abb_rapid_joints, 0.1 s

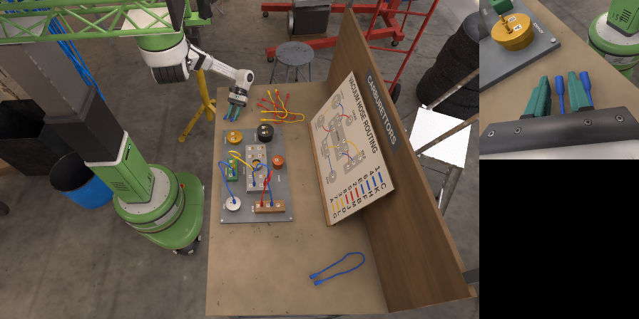R joints -94 60 127 52 -113 -94 -23, 482 254 18, -35 -75 -56, -91 43 0, 30. Torso joints 563. Base. Camera 591 -746 1125, -5 55 -84, 100 0 -7
MoveAbsJ [-94.5,60.4,126.9,51.9,-112.7,-94.4,-23.5], vmax, fine, tool0;
g_MoveTo 29.6;
Set_torso [562.7];
Set_base [0.0,0.0,0.0];

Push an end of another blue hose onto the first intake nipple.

MoveAbsJ [-94.6,60.3,127.0,52.1,-112.7,-94.2,-23.5], vmax, fine, tool0;
g_MoveTo 0.0;
